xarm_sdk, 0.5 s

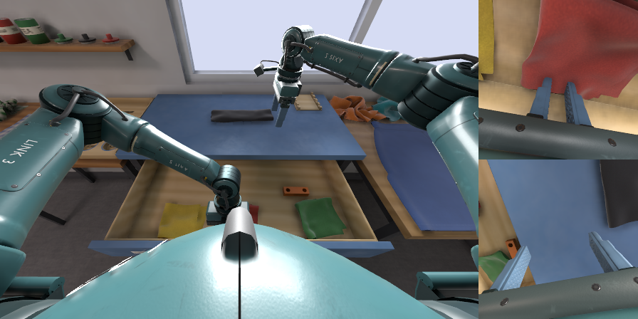R 585 -128 900, 0 7 -100, 100 0 0, 85. L 256 31 700, -27 1 -96, -1 -100 -1, 20. Base. Head 0 49. Camera 107 0 1212, 66 0 -75, 0 -100 0
right.set_servo_cartesian([585.4, -128.5, 899.9, 179.9, -4.1, 90.1])
right.set_gripper_position(657)
left.set_servo_cartesian([256.3, 31.5, 699.7, -179.3, 15.8, -0.5])
left.set_gripper_position(158)
base.move(0.0, 0.0, 0.0)
head.move(0.1, 48.8)

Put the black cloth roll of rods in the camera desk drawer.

right.set_servo_cartesian([585.3, -128.6, 899.6, 179.9, -4.1, 90.1])
left.set_servo_cartesian([256.5, 3.9, 699.8, -179.4, 15.7, -0.5])
